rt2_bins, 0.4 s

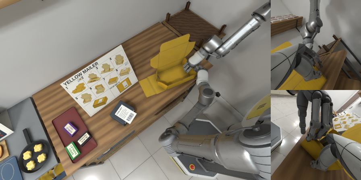R 512 -150 26, 10 -4 -99, 7 100 -4, 34, tips 15 27 134, 25 78 135, 7 77 135, -12 73 132. L 435 -128 72, 47 -36 -80, -58 56 -59, 31, tips 15 -26 134, 25 -75 135, 6 -73 134, -11 -75 131. Base. Camera 258 496 916, 37 -22 -90, -59 -80 -5

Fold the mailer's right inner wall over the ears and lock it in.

0 128 128 128 128 128 128 190 128 131 128 128 129 128 128 129 128 128 128 127 130 132 136 128 128 128 186 128 128 128 128 128 128 129 127 129 128 128 128 128 128 128
